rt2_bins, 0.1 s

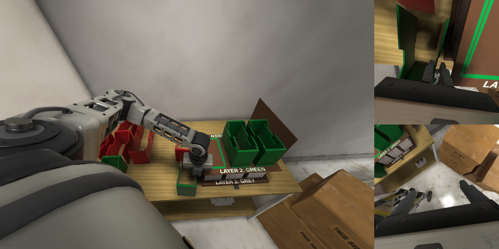R 267 -362 405, 36 14 -92, 36 -93 0, 110. L 334 178 102, 0 0 -100, 56 -83 0, 16. Base. Head 38 43. Camera 105 51 637, 58 45 -68, 62 -79 0

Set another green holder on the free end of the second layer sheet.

0 128 128 128 128 128 128 0 128 128 123 128 128 128 218 128 128 128 128 128
